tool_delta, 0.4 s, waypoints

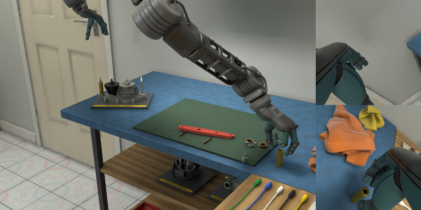R 332 613 1113, 0 100 -1, 79 -1 -61, 33, tips 15 23 124, 24 71 125, 6 71 125, -10 40 66. L -322 461 2059, 0 100 1, -70 1 -72, 96, tips 15 12 123, 21 -106 124, 4 -106 125, -13 -107 122. Base. Camera 1473, -2 38 92, 100 5 0

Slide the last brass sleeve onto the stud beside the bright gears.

R500501514500500500501t501499500i500501500m500500500r500501499 L500500500 B500500500
